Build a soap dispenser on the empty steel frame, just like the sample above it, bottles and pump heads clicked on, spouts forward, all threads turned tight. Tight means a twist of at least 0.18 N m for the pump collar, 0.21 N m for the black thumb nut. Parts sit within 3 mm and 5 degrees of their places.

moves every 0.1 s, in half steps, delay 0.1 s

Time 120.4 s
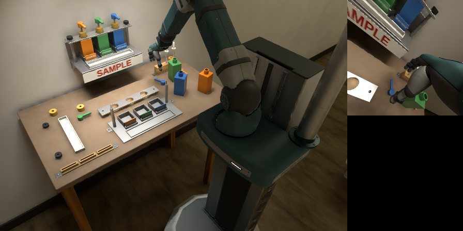C543 R481684547503600502454500589085t515497625i521596625m504596625e523571464

hold
hold
hold
B496500500
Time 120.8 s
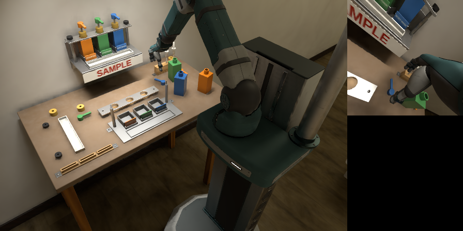C543 R482685548503600502454500589085t515497625i521596625m504596625e523572465

B484500500
B468500500
B455500500
B449500500
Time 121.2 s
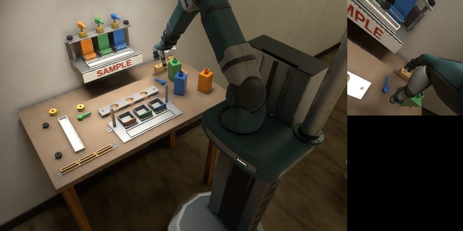C543 R489685553504600502454500589085t515497625i521596625m504596625e528571469

B451500500
B461500501
B475500501
hold
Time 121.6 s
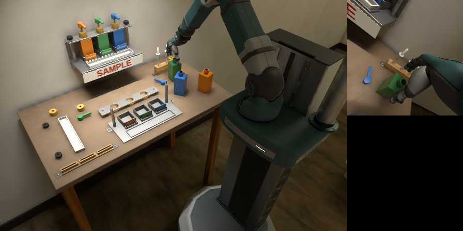C543 R504685565503600502454500589085t515497625i521596625m504596625e544571481

hold
hold
hold
hold
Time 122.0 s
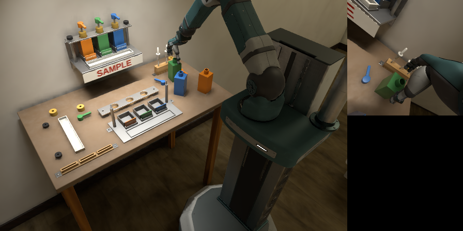C543 R504685565503600502454500589085t515497625i521596625m504596625e546571483

hold
hold
R501508502
R503516501
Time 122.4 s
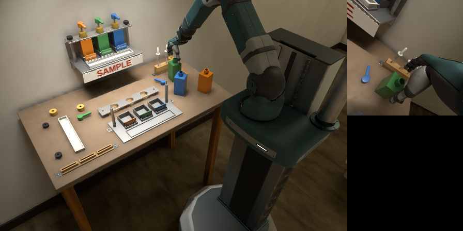C543 R504685566503600502454500589085t515497625i521596625m504596625e546571483

R503518501
R501512502
R501506502
hold
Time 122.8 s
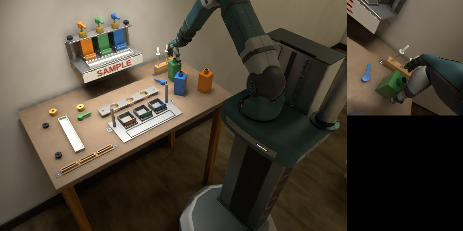C543 R505688566504600502454500589085t515497625i521596625m504596625e546573484

hold
hold
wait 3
R499518498t500503500i500495500m500495500
R499534498499498498500
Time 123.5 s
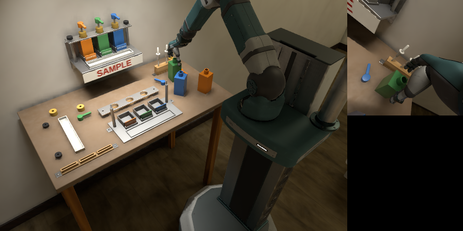C543 R505689566504600502454500589084t515497625i521596625m504596625e546574484

R499534498i500495500m500495500
R500526500502498499500t500503499i500495500m500495500
R502518499i500495500m500495500
R500512500t500503500i500495500m500495500
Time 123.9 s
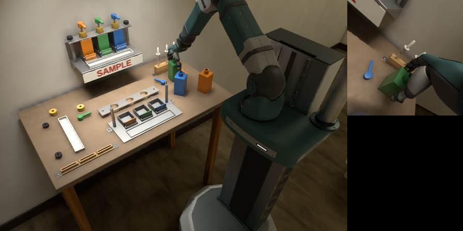C543 R505695566505600502452500588073t515501624i521589625m504589625e544578486

R500506500t500505500i500495500m500495500
Rt500506500i500495500m500495500
Ri500495500m500495500
R500500500t500505500i500495500m500495500
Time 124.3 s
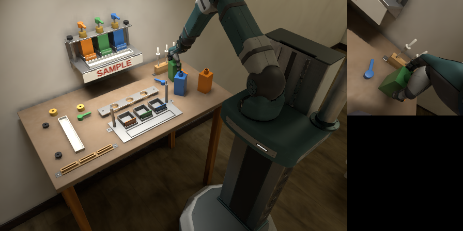C543 R505697566505600502452500588062t515506624i521583625m504583625e544579487

Rt500505500i500495500m500495500
Rt500505500i500495500m500495500
Rt500505500i500495500m500495500
Rt500501500i500499500m500499500
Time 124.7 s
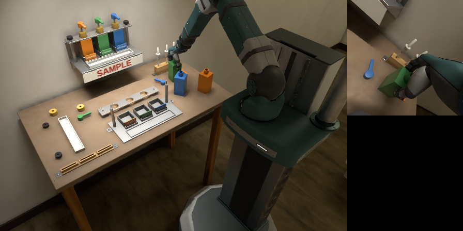C543 R505697566505600503452500588052t515511624i521578625m504578625e544579487

Rt501516499i500491499m500496499
Rt502531494i500482496m500491497
Rt503542489i499474493m500487496
Rt503540489
Rt503541488i499472492m501484496
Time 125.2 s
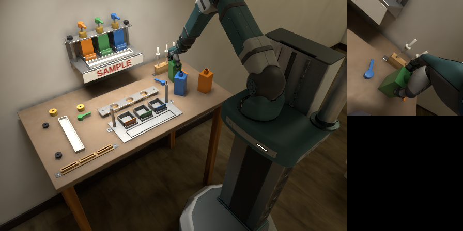C543 R505697566505600502452500588048t515514624i521576625m504577625e544579487

Rm501484496
R499496498
R499478491
R501458483500498500500
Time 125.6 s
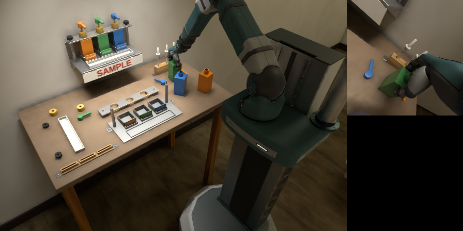C543 R505696566505600502452500588047t515514625i521576625m504576625e544578487

R502452466
R500458452500496500500
R499472458
R499484469
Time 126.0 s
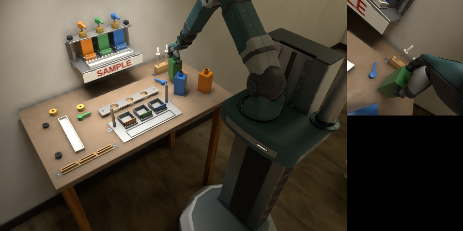C543 R505688559504600503451500587047t515514625i521576625m504576625e546570481

R501496483499498498500
R501504490
R500506496
hold
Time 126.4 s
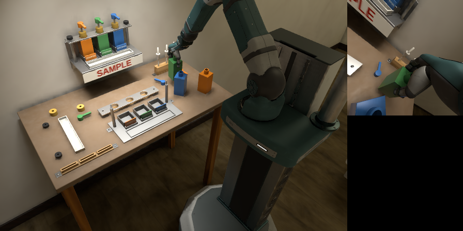C543 R505686554505600503449500586047t515514625i521576625m504576625e546567478

hold
hold
B503500500
B513500500
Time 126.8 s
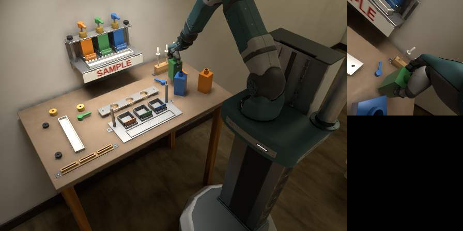C543 R505687554505600503449500586047t515514625i521576625m504576625e546567478

B528500500
B541500500
B551500500
B558500499
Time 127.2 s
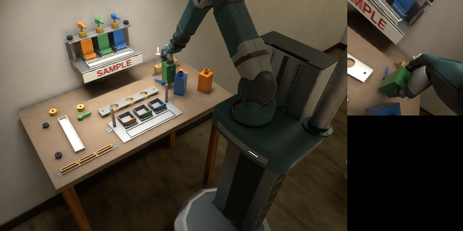C543 R494687546505600503449500586047t515514625i521576625m504576625e537567472

B560500499
B559500500
B554500500
B545500500
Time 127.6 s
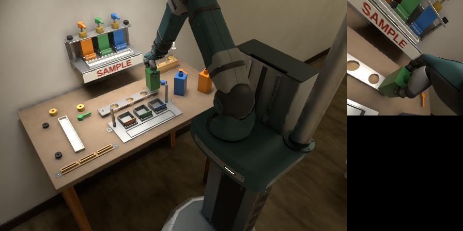C543 R474687530505600503449500586047t515514625i521576625m504576625e517567456

B532500500
B518500500
hold
hold
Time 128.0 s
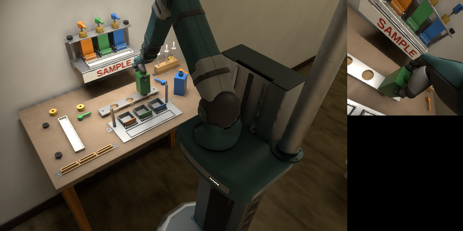C543 R465687523505600503449500586047t515514625i521576625m504576625e506567447

hold
hold
hold
hold
